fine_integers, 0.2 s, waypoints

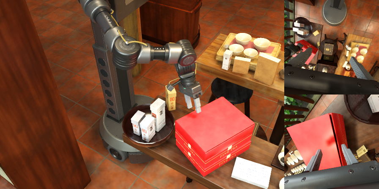R 617 -289 212, 34 -16 -93, -84 39 -38, 57. L 386 22 669, 0 0 -100, 0 100 0, 110. Camera 1010 -1127 1187, -45 56 -69, 82 57 -7
61691,-28907,21183,-15630,24368,-4755,5661,38645,2247,66877,2,-31413,-2,11000

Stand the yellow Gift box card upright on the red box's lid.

60401,-26657,21466,-16359,24180,-4750,7961,38643,2238,66874,1,-31414,-1,11000
